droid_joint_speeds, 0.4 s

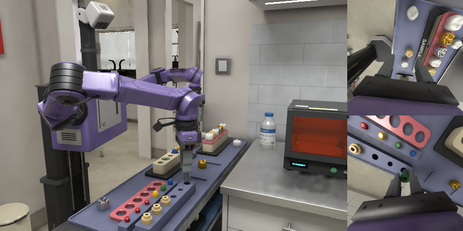R joints 128 44 51 101 -39 -90 44, 511 -221 97, 0 0 -100, -46 89 0, 25. L joints 130 70 61 119 -37 -113 -18, 427 289 138, 0 0 -100, 98 -18 0, 55. Torso joints 749. Base. Camera 716 -1052 445, -28 94 -21, 96 28 -1

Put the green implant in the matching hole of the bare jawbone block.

[-0.02, 0.00, 0.15, 0.16, 0.00, -0.05, -0.48, 1.00, 0.00, 0.00, 0.00, 0.00, 0.00, 0.00, 0.00, 0.41, 0.000, 0.000, 0.000, 0.000]
